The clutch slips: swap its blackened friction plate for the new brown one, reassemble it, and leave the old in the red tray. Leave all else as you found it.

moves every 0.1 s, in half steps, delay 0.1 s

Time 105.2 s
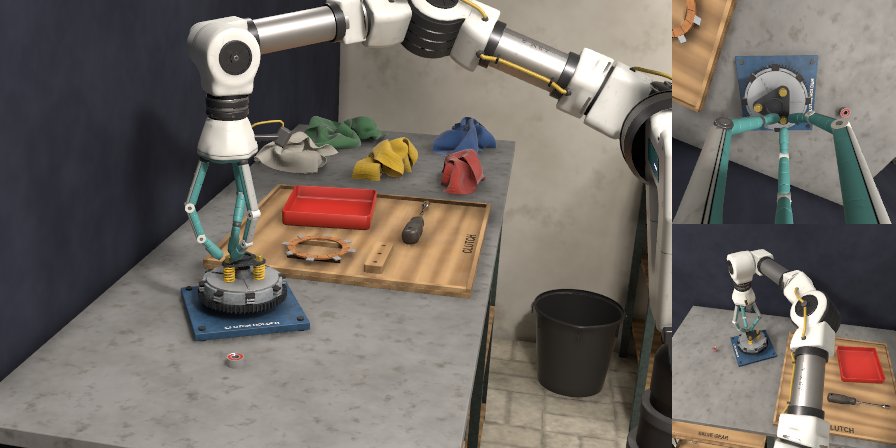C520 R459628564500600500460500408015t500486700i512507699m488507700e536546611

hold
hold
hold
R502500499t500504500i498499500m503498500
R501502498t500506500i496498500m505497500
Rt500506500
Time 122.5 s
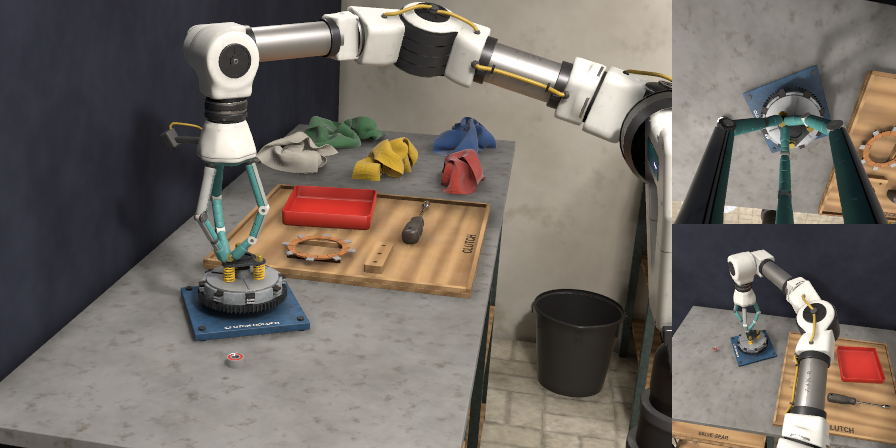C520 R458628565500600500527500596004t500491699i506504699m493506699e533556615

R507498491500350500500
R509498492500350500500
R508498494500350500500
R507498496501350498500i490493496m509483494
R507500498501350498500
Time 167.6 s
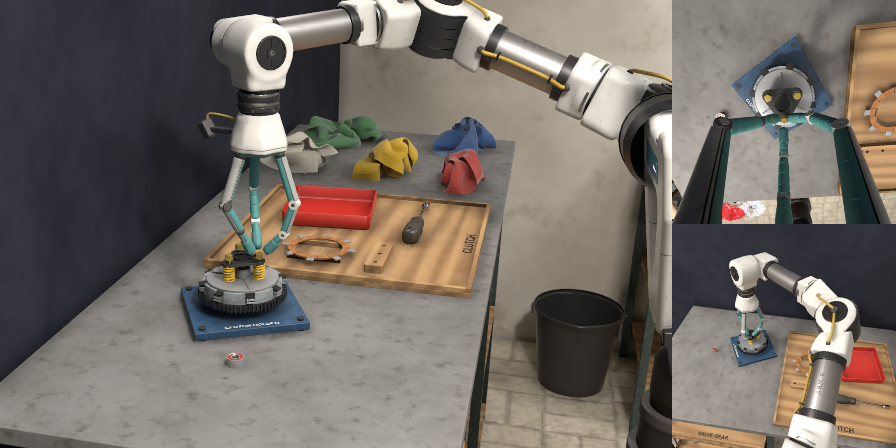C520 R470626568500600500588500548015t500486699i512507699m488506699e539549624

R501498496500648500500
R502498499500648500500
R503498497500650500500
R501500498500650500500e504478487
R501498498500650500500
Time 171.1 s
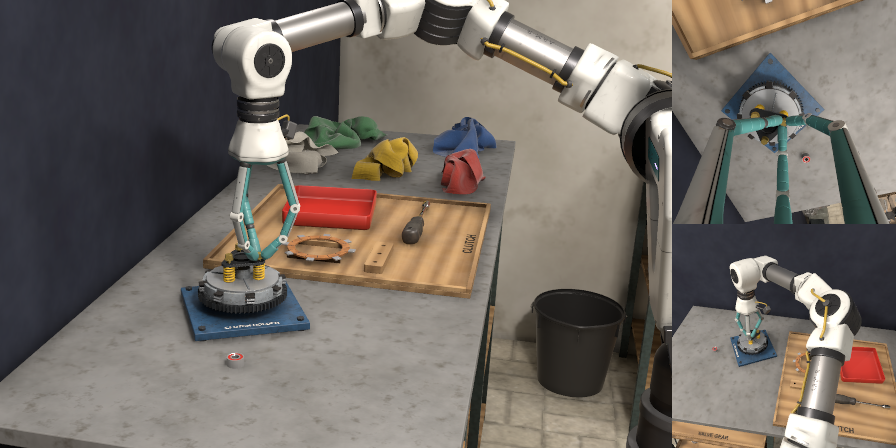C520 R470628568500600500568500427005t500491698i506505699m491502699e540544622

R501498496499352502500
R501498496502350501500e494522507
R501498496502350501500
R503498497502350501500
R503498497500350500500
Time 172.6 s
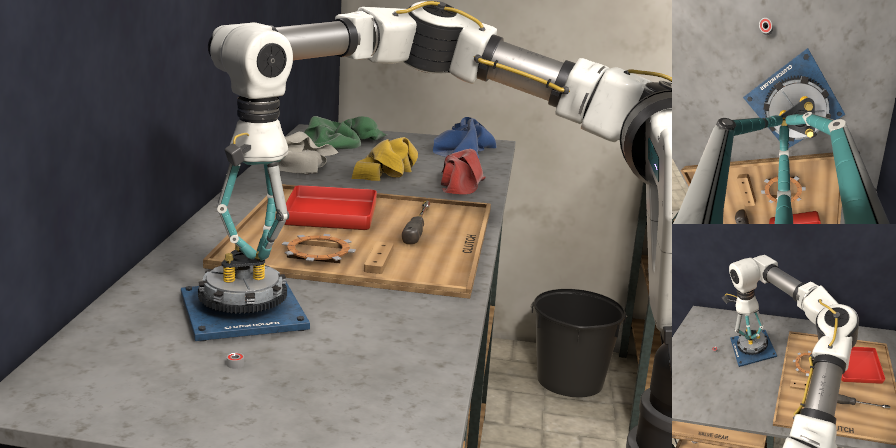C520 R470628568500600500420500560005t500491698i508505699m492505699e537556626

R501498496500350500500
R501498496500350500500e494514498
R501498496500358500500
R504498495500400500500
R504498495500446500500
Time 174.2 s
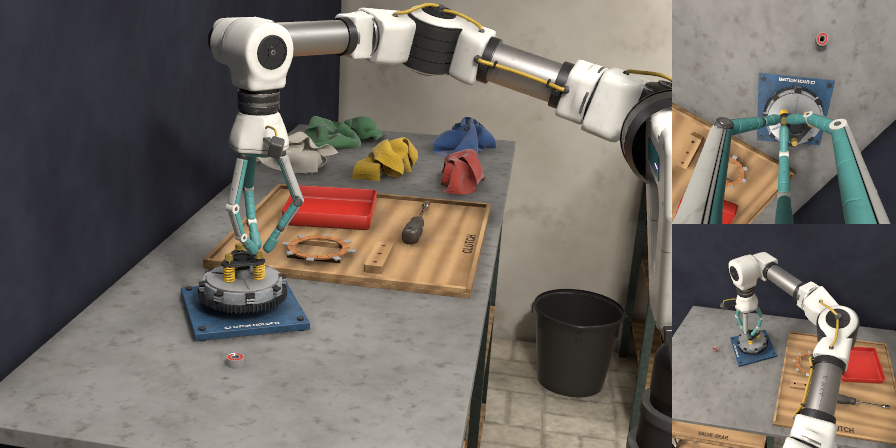C520 R470626567500600500406500535012t500488698i510506699m489506699e537556626

R502496499500640500500m498501500
R502498499500640500500e504488499
R502498499500640500500
R502498499500640500500i501500501
R501498496500640500500
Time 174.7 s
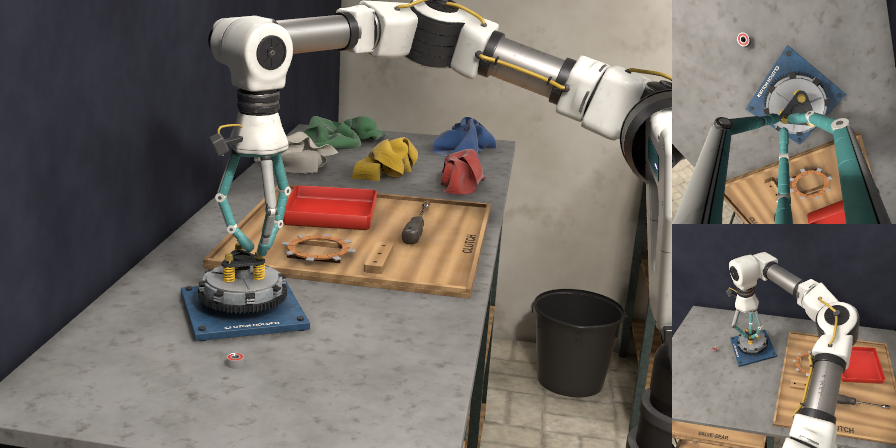C520 R470626568500600500493500600015t500486699i512507699m487507699e538553626

R501498498500640500500e502486494
R501498498500638500500
R502498499500638500500
R503506497500640500500
R502514499500632500500
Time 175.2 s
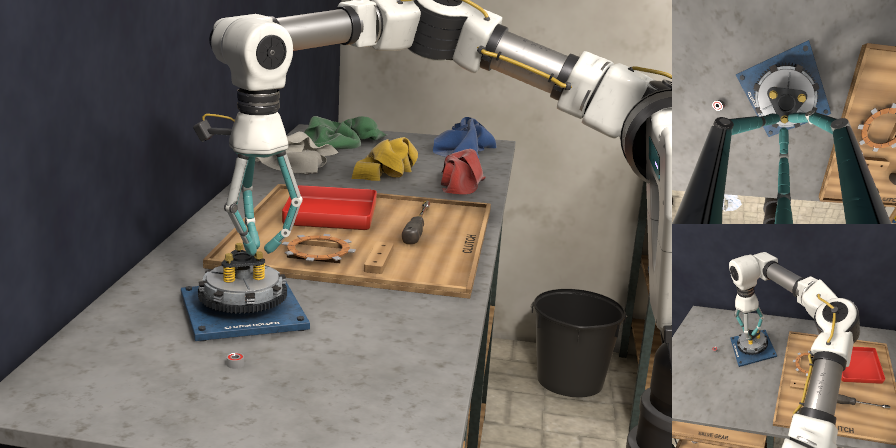C520 R470626568500600499576500566016t500486699i513507700m487507699e539549625

R501512498500594500500
R502506499500550500500
hold
hold
hold
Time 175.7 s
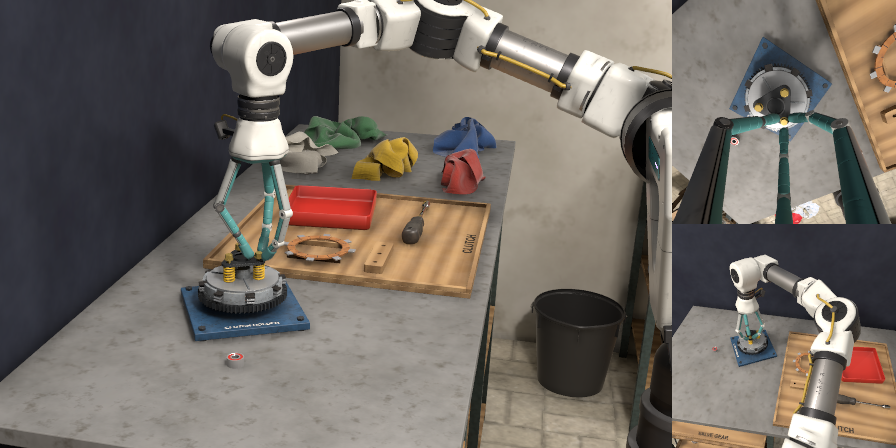C520 R470628568500600499596500529016t500486699i513507700m487507699e539549625

R501500496t500503500i497498500m502499500
Rt500505500i495497500m504498500
Rt500505500i495497500
R502500499502492501500t500505500i499500499m504498500
R503500497502454501500t500499500m504498500e496506499
R503500497500410500500t500503499i495497498m502499499
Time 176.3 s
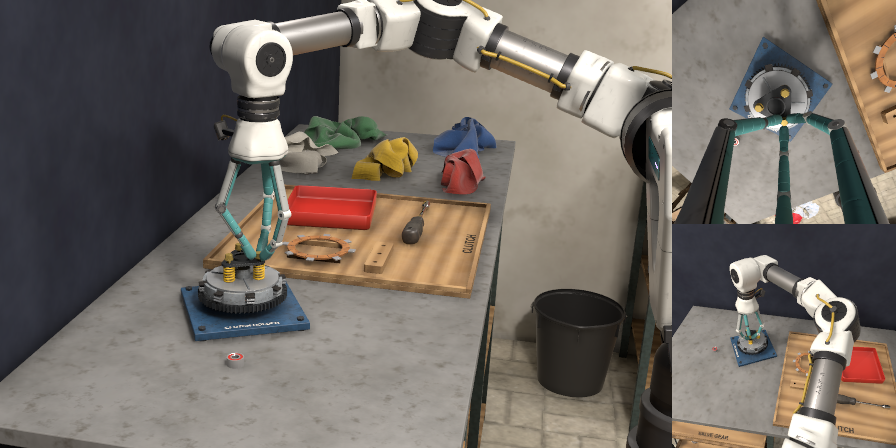C520 R470628567500600500593500536008t500490700i510506700m491505700e539549625

R502500499500376500500t500507497i490494497m506496497
R500498500500364500500t500511496i485491495m510494496e494520505
R501498498500360500500t500512496i486489494m512494495
R503498497500360500500t500513495i486488494m515494494
R503498497500360500500
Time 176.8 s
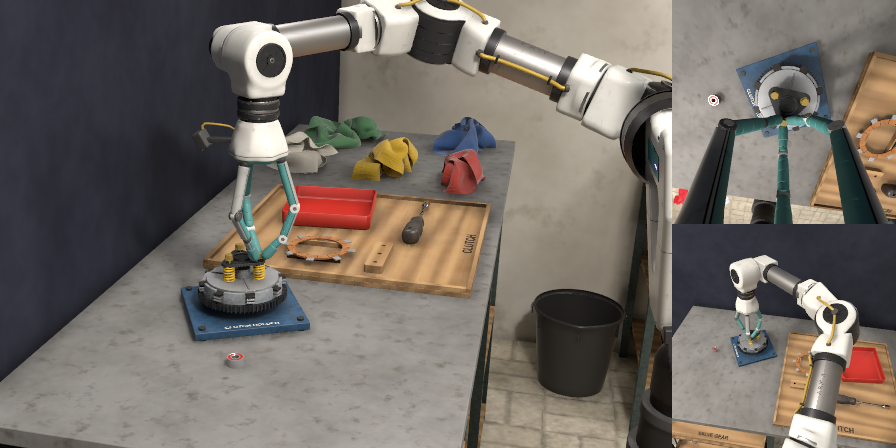C520 R470628568500600500534500594005t500492699i507506699m492503699e538553625

R503498497500360500500i486487493m516494493e496514501
R501498496500360500500
R501498496500360500500
R501498496500360500500i486486493m515494494
R501498498500360500500
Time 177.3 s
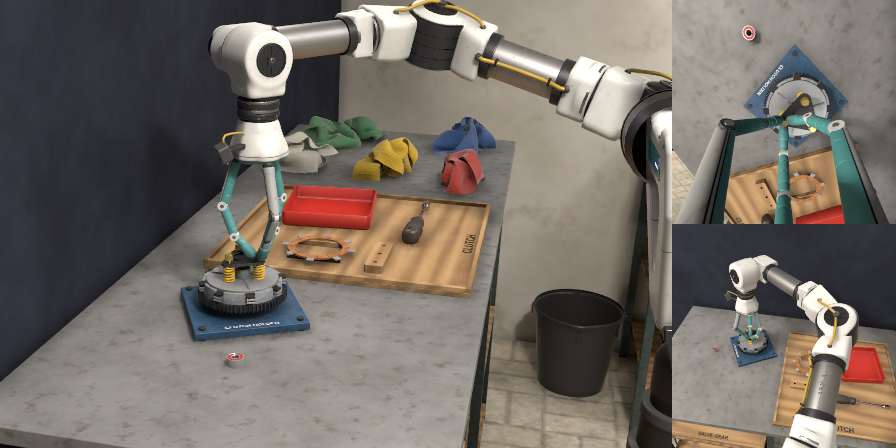C520 R470628568500600500436500577005t500492699i507506699m492504699e537556626

R501498496500360500500
R501498496500360500500
R501498496500362500500i487486494m516494494e496510499
R501498496500368500500
R501498496500406500500
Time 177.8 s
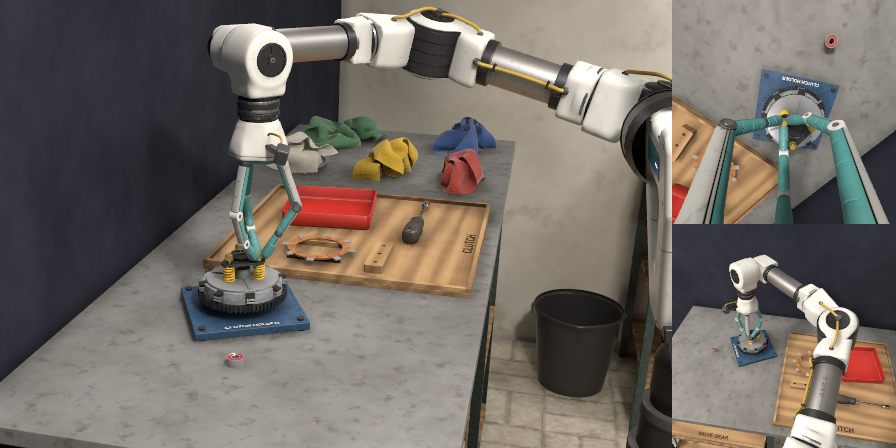C520 R470628568500600500401500484005t500492699i508505700m492504699e537558627

hold
R502498494500484500500
Ri488486494
hold
Rt500510496i491490495m512496495
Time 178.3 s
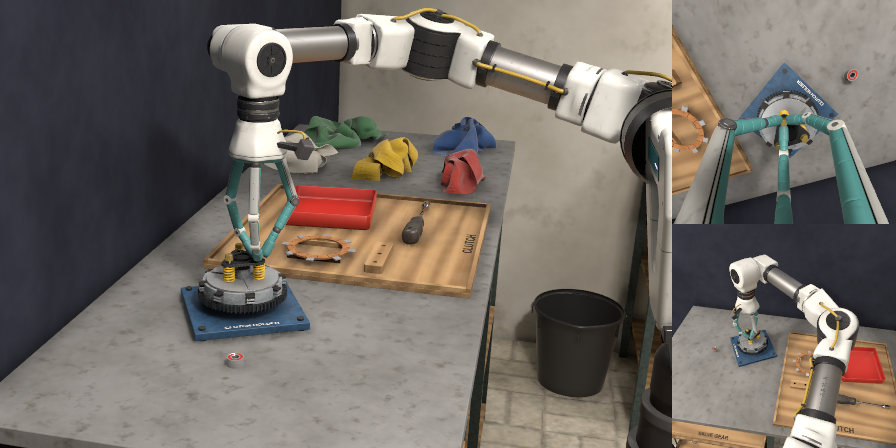C520 R470628568500600500411500454005t500491699i508504700m492504699e537559627

R504494495t500503499i497497499m504499499
R504490495500508500500t500499500i500501500m499500500
R503484497500550500500t500499500i501501500m499501500
R503480497500596500500t500498500i502501500m499501500
R502484499500630500500t500498500i502501500m499501500
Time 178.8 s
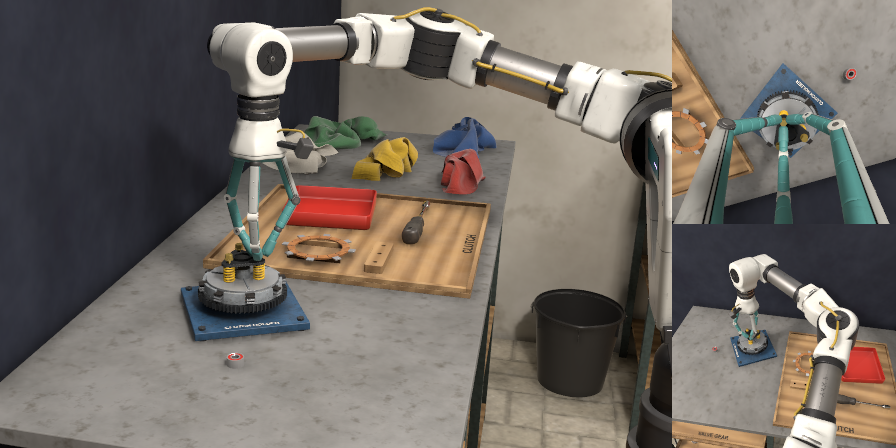C520 R470627567500600500405500468009t500489699i509505700m490505699e537558626

R502492499500642500500t500497500i504502500m498501500
R501496498500646500500m498501500e503484497
R501496498500648500500i502501500m499501500
R501496496500648500500m499501500
R503498497500648500500
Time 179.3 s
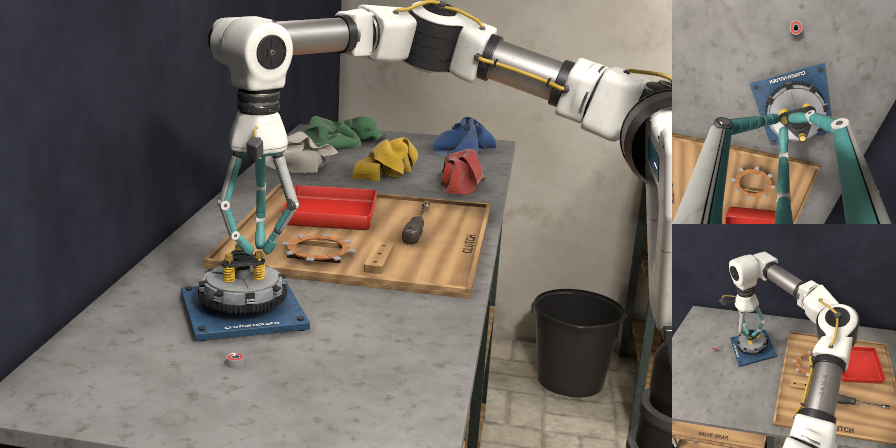C520 R470625567500600500425500566015t500486699i513507700m488506699e538554626

R502500499500648500500
R502498499500646500500
R502498499500646500500e502482494
R501498498500646500500
R501496498500648500500
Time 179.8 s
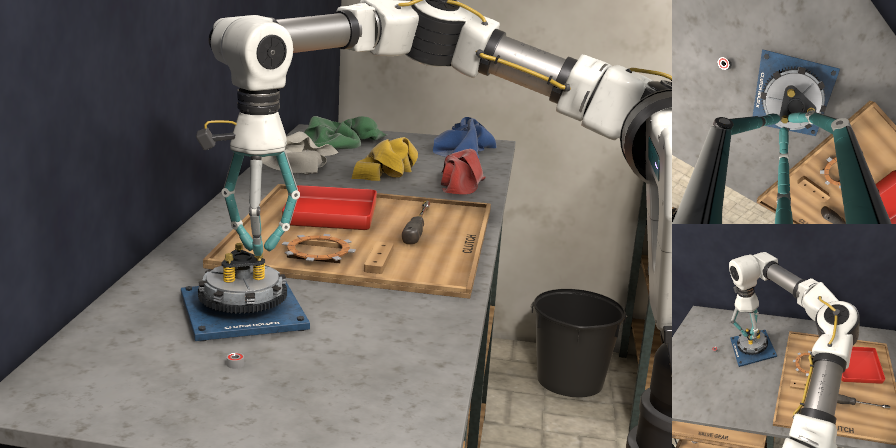C520 R470626568500600500524500597016t500486699i513507700m487507699e539551625

R501498496500648500500
R502498499500648500500
R502498499500646500500e504482493
R502496499502646501500
R503498497500646500500
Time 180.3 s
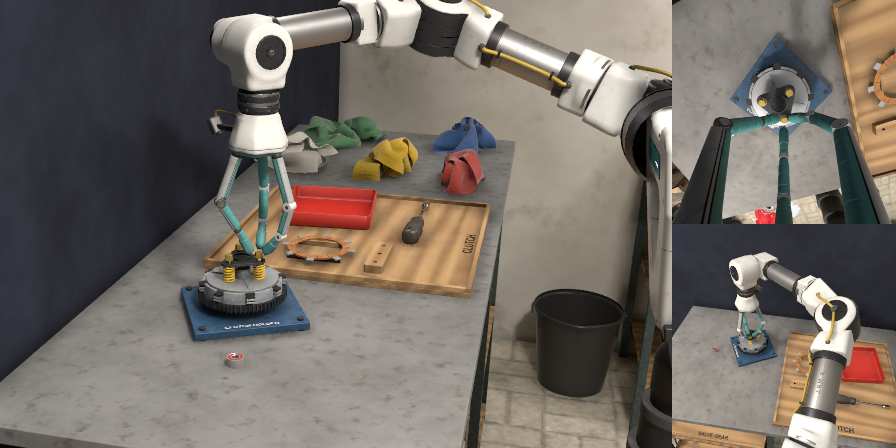C520 R470626568500600499597500523016t500486699i513507700m487507699e540547624

R501506496500648500500
R503514497500640500500
R502514499500600500500
hold
R501500496500516500500
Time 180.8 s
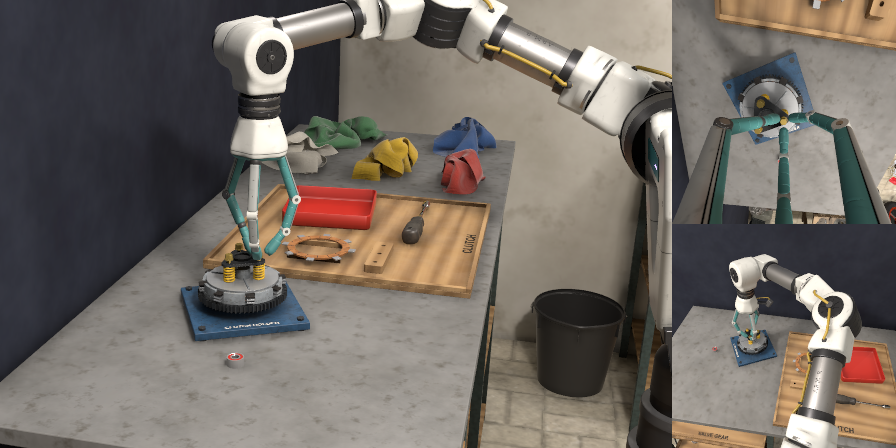C520 R470628568500600500575500434016t500486699i513507700m487507699e540544623

hold
hold
R502500499t500502500i497498500m502499500
R502500499t500504500i495497500m504498500
Rt500504500i495497500m504498500
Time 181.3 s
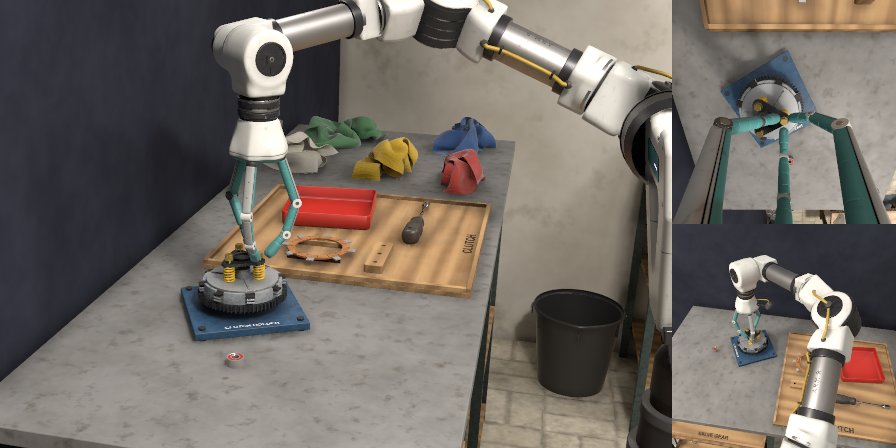C520 R470628567500600500573500432013t500487699i511506700m488506699e540544623

R501500498500492500500t500504500i495497500m504498500
R501500496500456500500t500499500i499500499m504498500e494510498
R503500497500412500500t500501500i497498499m501499500
R501500496500380500500t500506498i491494496m507496497
R502500499500366500500t500511496i486491494m512494494
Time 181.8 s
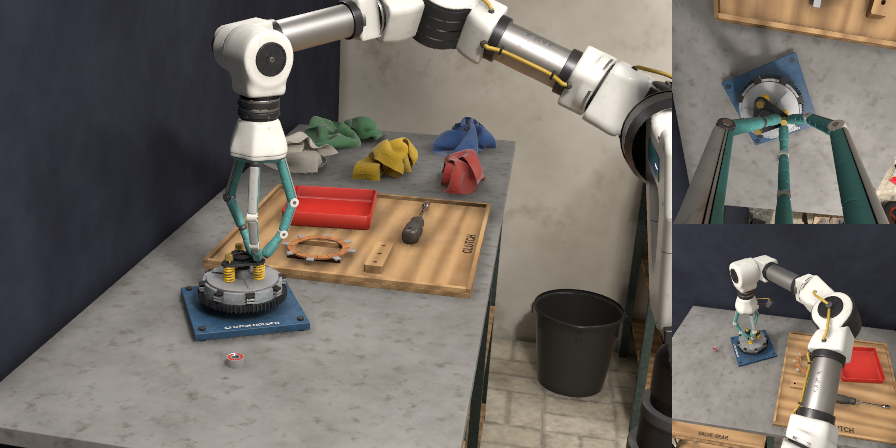C520 R470628567500600500590500457008t500489700i509506700m492504700e540546623

R501500498500364500500t500514495i484489493m516493493e494522507
R501498498500364500500i484488493
R501498496500364500500t500510497i487489494m513494495
R501498496500364500500t500511496i486488493m514493494
R503498497499364502500i485488493m515492494
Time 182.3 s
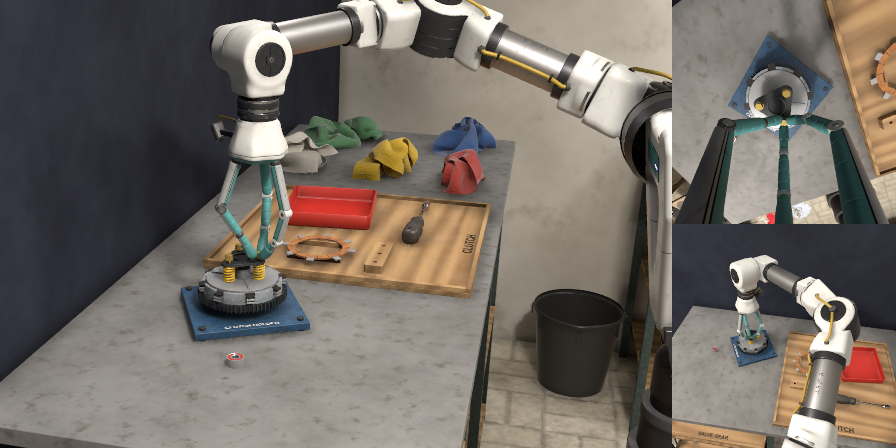C520 R470628568500600500585500553005t500491699i507506700m493504699e539550625

R501498496499364502500
R501498496499364502500i485487493e496516505
R501498496500364500500
R501498496500364500500
R501500496500364500500
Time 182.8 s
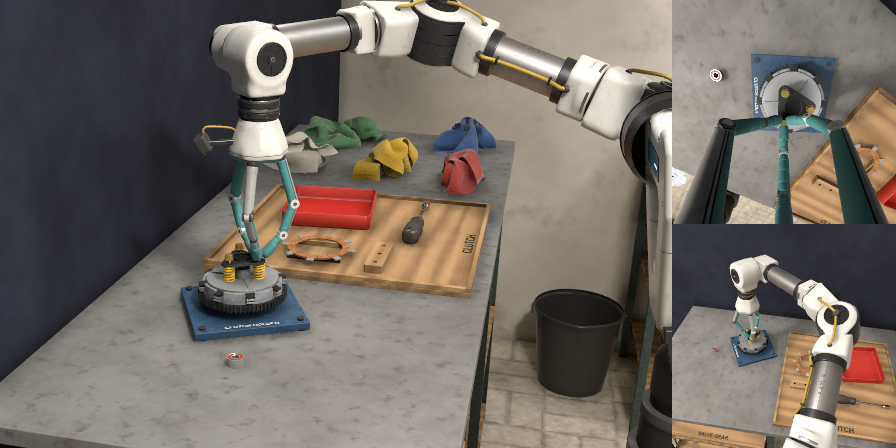C520 R470628568500600500500500600005t500491699i508505700m493504699e538554626

R501500496500364500500
R501498496500364500500
R501498496500362500500e494514498
R503500497500370500500
R504498495500408500500
